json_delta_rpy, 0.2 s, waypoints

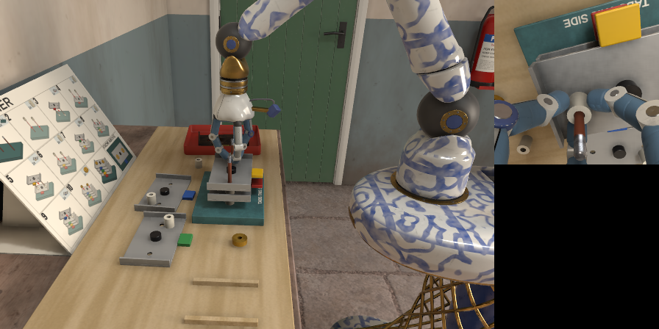R 495 -47 106, 0 0 -100, 69 72 0, 19, tips 0 -16 146, 16 9 146, -15 9 146. Base. Camera 440 758 487, 3 -89 -45, -100 -4 2

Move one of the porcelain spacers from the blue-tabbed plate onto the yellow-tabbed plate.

{"arm": {"position": {"x": 0.2, "y": 0.1, "z": 21.5}, "grip": 0.22, "thumb": {"thumb_x": 0.0, "thumb_y": -8.5, "thumb_z": 0.0}, "index": {"index_x": 6.5, "index_y": 3.5, "index_z": 0.0}, "middle": {"middle_x": -6.5, "middle_y": 3.5, "middle_z": 0.0}}, "base": {"forward": 0.1, "left": 0.0, "turn_left": 0.0}}
